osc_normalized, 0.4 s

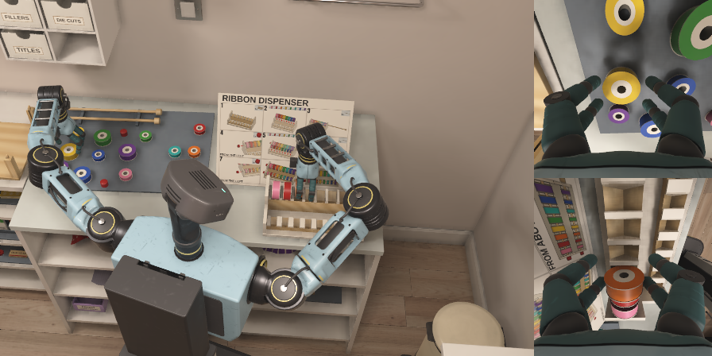R 519 -149 108, 0 0 -100, -96 -28 0, 66, tips 19 -41 131, 19 41 131, -19 36 132, -19 -32 131. L 442 647 50, 0 0 -100, 28 -96 0, 57, tips 19 37 131, 19 -37 131, -19 -37 131, -19 37 131. Base. Camera -611 -408 1544, 60 20 -77, 35 -94 2

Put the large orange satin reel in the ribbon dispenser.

[-0.001, 0.000, -0.046, 0.000, 0.000, 0.000, -0.19, 0.000, 0.000, 0.000, 0.000, 0.000, 0.000, 0.000, 0.000, 0.000, 0.000, 0.000, 0.000, 0.002, 0.002, -0.065, 0.000, 0.000, 0.000, -0.03, 0.000, 0.000, 0.000, 0.000, 0.000, 0.000, 0.000, 0.000, 0.000, 0.000, 0.000, 0.000, 0.000, 0.000, 0.000]
